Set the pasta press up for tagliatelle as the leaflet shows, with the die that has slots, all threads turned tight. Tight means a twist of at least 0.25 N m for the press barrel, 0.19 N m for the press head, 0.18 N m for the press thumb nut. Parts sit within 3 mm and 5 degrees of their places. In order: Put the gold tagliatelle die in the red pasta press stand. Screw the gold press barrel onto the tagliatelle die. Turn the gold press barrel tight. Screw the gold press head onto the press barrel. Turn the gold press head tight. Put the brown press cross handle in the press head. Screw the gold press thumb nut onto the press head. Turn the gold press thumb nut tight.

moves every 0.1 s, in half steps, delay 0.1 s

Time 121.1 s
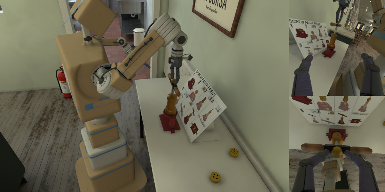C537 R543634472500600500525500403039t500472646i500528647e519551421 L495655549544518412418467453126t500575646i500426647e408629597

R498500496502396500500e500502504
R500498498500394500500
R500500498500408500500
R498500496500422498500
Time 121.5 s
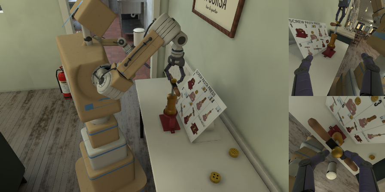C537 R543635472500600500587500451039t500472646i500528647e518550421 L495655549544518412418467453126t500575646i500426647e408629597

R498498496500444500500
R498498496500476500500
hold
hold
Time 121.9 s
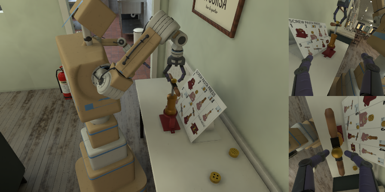C537 R543635472500600500600500490039t500472646i500528647e516549421 L495655549544518412418467453126t500575646i500426647e408629597

hold
Rt500505500i500495500
hold
Rt500505500i500495500
Rt500505500i500495500
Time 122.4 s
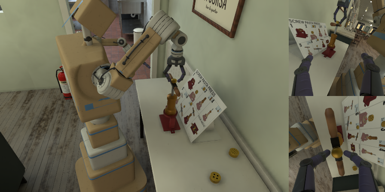C537 R543635472500600500599500490033t500476646i500525647e516549421 L495655549544518412418467453126t500575646i500426647e408629597

Rt500505500i500495500
Rt500501500i500499500
Rt500508497i500486495
Rt500517493i500474489
Rt500523489i500466483
hold
R498498498502518500500t500523490i500467484
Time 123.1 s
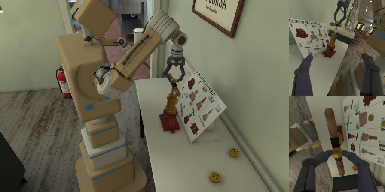C537 R543635471500600500599500490024t500480645i500520646e516549421 L495655549544518412418467453126t500575646i500426647e408629597

R498498500502548500500t500517493i500474489
R500498500500574500500t500518493i500473488
R500498500500594500500t500520492i500469486
R500498500500602500500t500523490i500467483
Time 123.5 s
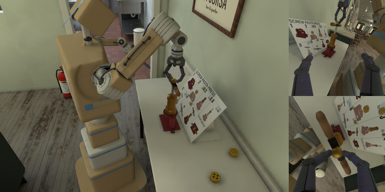C537 R543635472500600500591500459023t500480645i500520646e518550421 L495655549544518412418467453126t500575646i500426647e408629597

R500498498502606500500
R500498498502606500500
R500498498500606500500
R500498498500604500500
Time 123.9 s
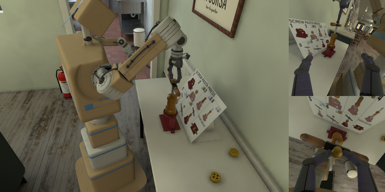C537 R543635472500600501536501407023t500480645i500520646e522554420 L495655549544518412418467453126t500575646i500426647e408629597

R500498496500604500500e504506504
R500498496500606500500e496496506
R500498496500606500500
R500498496500606500500e500502506
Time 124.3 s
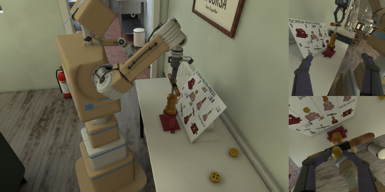C537 R543635472500600500460500408023t500481645i500520646e523555420 L495655549544518412418467453126t500575646i500426647e408629597

R500498494500606500500
R498498494500604500500e500500506
R498498494500602500500
R498498494500604500500e498498506
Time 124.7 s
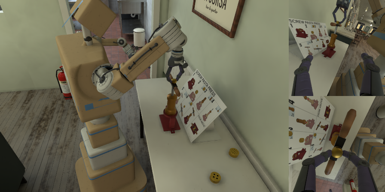C537 R543635472500600500406500465023t500480645i500520646e523555420 L495655549544518412418467453126t500575646i500426647e408629597

R498498494500604500500
R496498494500604500500e497500508
R496498494500604502500e496498506
R496498496500606502500e498500506
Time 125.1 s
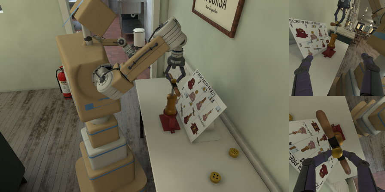C537 R543635472501600500409500542023t500480645i500520646e523555420 L495655549544518412418467453126t500575646i500426647e408629597

R496498496500604500500e502502506
R494498496500604500500e502502506
R494498496500604500500e502504506
R494498498500604502500e502506506
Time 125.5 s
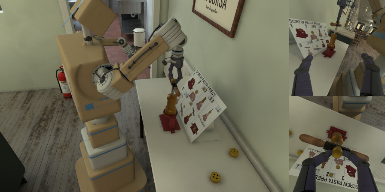C537 R544635472501600500467500594023t500480645i500520646e523555420 L495655549544518412418467453126t500575646i500426647e408629597

R494498498502604502500e498500506
R494498498502606500500
R494498498500602500500e502502506
R496498500500592502500
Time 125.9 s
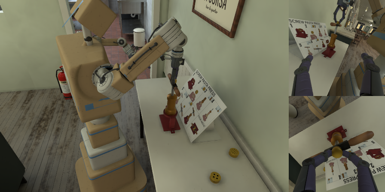C537 R543635471501600500545499589023t500481645i500520646e523555420 L495655549544518412418467453126t500575646i500426647e408629597

R496498500500576500500e504506506
R496498500502554500500
R496498500502524500500
hold
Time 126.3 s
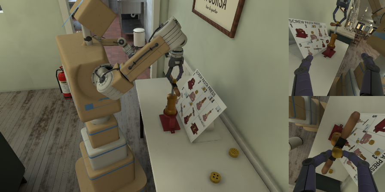C537 R543635471500600500587500550023t500481645i500520646e524556420 L495655549544518412418467453126t500575646i500426647e408629597

hold
Rt500517493i500474489
Rt500506498i500491497
Rt500499500i500501500
Rt500497500i500503500
Rt500495500i500504500
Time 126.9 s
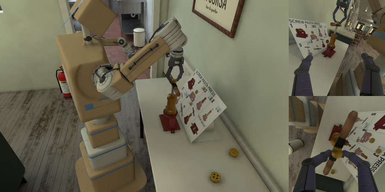C537 R543635472500600500588500548027t500479646i500522646e524556420 L495655549544518412418467453126t500575646i500426647e408629597

Rt500494500i500505500
R498498498500500500500
hold
R498498496500494500500
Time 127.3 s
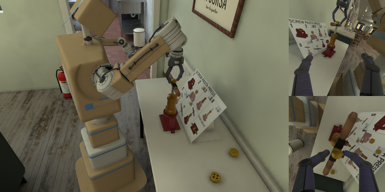C537 R543635472500600500588500548038t500472646i500527646e524556420 L495655549544518412418467453126t500575646i500426647e408629597

R498496496500468500500
R498496496500438500500
R498496496500416500500
R498496496500402500500e484484507
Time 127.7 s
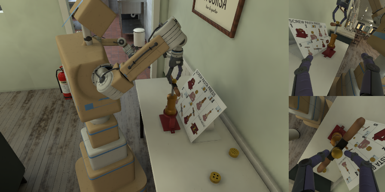C537 R543635472500600500567500574039t500472646i500527646e523555420 L495655549544518412418467453126t500575646i500426647e408629597

R500496496500398500500
R498496498500398500500
R498498498500396500500
R498498496500396500500e496498504
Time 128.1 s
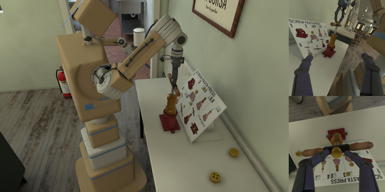C537 R543635472500600500496500600039t500472646i500527646e520552421 L495655549544518412418467453126t500575646i500426647e408629597

R500498496500394500500e502504502
R500498496500398500500e504504502
R498498496500398500500
R498498498500394500500e498500504
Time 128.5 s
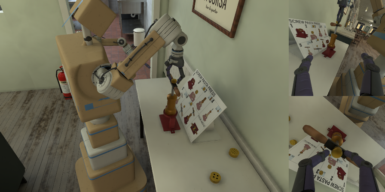C537 R543635472500600500426500567039t500472646i500527646e520551421 L495655549544518412418467453126t500575646i500426647e408629597

R498496498500396500500
R498498498502396500500e502504502
R498498496502396500500e504506500
R498498496500396498500e504504504
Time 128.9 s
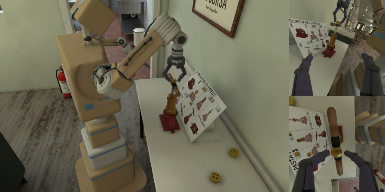C537 R543635472500600500400500495039t500472646i500527646e519551421 L495655549544518412418467453126t500575646i500426647e408629597

R498496498500394498500e502504506
R498498496500396500500
R498500496500396500500e502504504
R498498498500396500500
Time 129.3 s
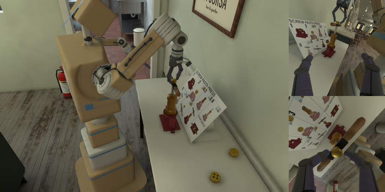C537 R543635472500600500435500424039t500472646i500527646e519551421 L495655549544518412418467453126t500575646i500426647e408629597

R500498496500396500500e502502504
R498498496500398500500e506506502
R498500496500398500500
R498498498500394500500e502504504
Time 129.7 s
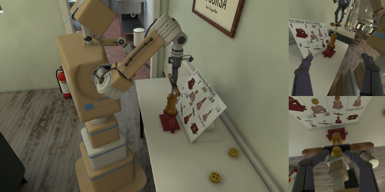C537 R543635472500600500507500400039t500472646i500527646e519551421 L495655549544518412418467453126t500575646i500426647e408629597

R498498498502394500500
R498500496502398500500e500502502
R498498496500396500500
R498498498500400500500
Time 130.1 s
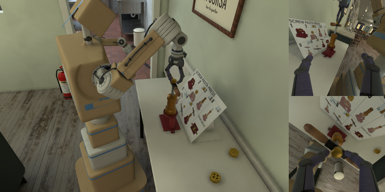C537 R543635472500600500577500436039t500472646i500527646e519551421 L495655549544518412418467453126t500575646i500426647e408629597

R498498498500414500500
R500500496502432500500
R500500496502462500500
R498498496500488500500
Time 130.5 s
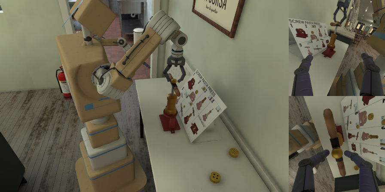C537 R543635472500600500599500489039t500472646i500527646e517549421 L495655549544518412418467453126t500575646i500426647e408629597

hold
hold
Rt500504500i500496500
hold
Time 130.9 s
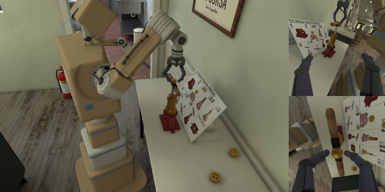C537 R543635472500600500600500491039t500472646i500527646e516549422 L495655549544518412418467453126t500575646i500426647e408629597

Rt500504500i500496500
Rt500504500i500496500
Rt500504500i500496500
Rt500504500i500496500
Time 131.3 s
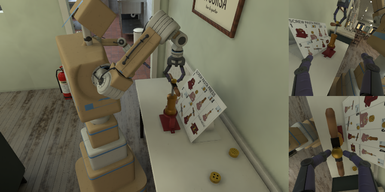C537 R543635472500600500600500491029t500478646i500523646e516549422 L495655549544518412418467453126t500575646i500426647e408629597

Ri500495499
Rt500511496i500482493
Rt500519491i500470486
Rt500522490i500467484
R498498498500504500500t500522490i500467484
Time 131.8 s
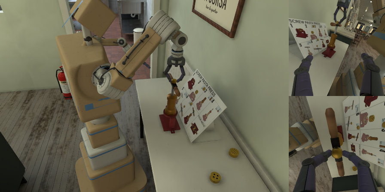C537 R543635472500600500600500491023t500480645i500520646e516549422 L495655549544518412418467453126t500575646i500426647e408629597

R498496498500530500500
R498496496502562500500
R498498496502584500500
R498498496500598500500
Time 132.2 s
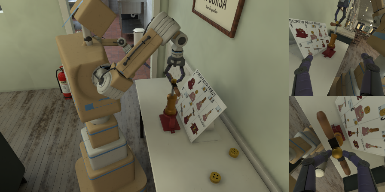C537 R543635472500600501592500460023t500481645i500520646e518550421 L495655549544518412418467453126t500575646i500426647e408629597

R498496496500604500500
R498496496500604500500
R498498496500604500500
R498498496500604500500
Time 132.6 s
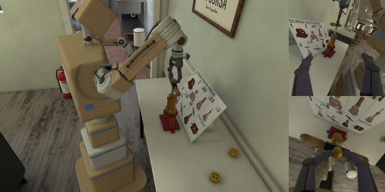C537 R543635472500600501538501407023t500480645i500520646e521553420 L495655549544518412418467453126t500575646i500426647e408629597

R496498496500604500500e508510506
R496496496500604500500
R496496496500604500500e497500508
R496498496500604502500
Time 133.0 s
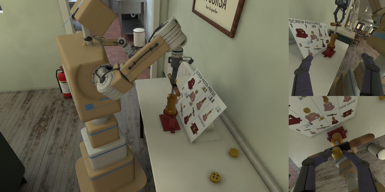C537 R543635472500600500461501408023t500480645i500520646e523556420 L495655549544518412418467453126t500575646i500426647e408629597

R496498496500606502500e497500508
R498498496500604500500
R496496496500604500500e499500508
R496498498500604500500e498498506
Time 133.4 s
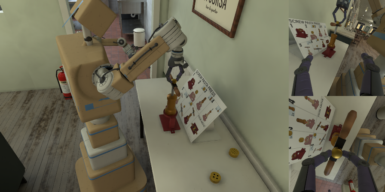C537 R543635472500600500407500463023t500480645i500519646e523556420 L495655549544518412418467453126t500575646i500426647e408629597

R496498498500606500500e497498508
R496496496500602500500
R496498496500604500500e500502506
R496498498502606502500
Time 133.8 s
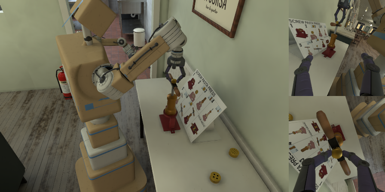C537 R543635472501600500409501541023t500480645i500519646e523556420 L495655549544518412418467453126t500575646i500426647e408629597

R496496498502604500500e500502506
R498498496500602500500e494496508
R496498498500604500500e498500506
R498496498502604502500e502502504
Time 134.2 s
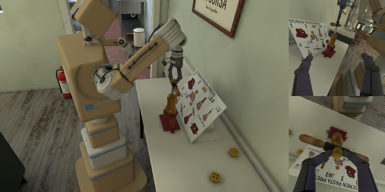C537 R543636472501600500465500594023t500480645i500519646e523555420 L495655549544518412418467453126t500575646i500426647e408629597

R498498496502604502500e502504504
R496498496500602500500e500502506
R496496498500606500500
R498498498500602500500e506508504
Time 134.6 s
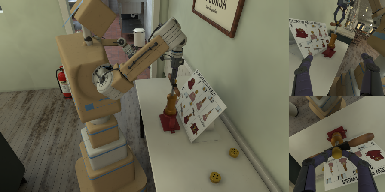C537 R543636472500600500542500591023t500480645i500520646e523555420 L495655549544518412418467453126t500575646i500426647e408629597

R498498496500586500500e498498504
R496496496500568500500
R496496498500540500500
hold
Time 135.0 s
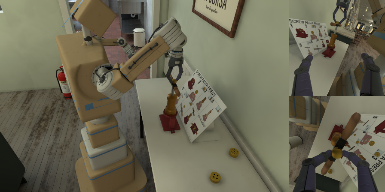C537 R543636472500600500586500552023t500480645i500520646e524556420 L495655549544518412418467453126t500575646i500426647e408629597

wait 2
R498498496t500517493i500475489
Rt500506498i500491497
Rt500499500i500501500
Rt500497500i500503500
Rt500495500i500504500
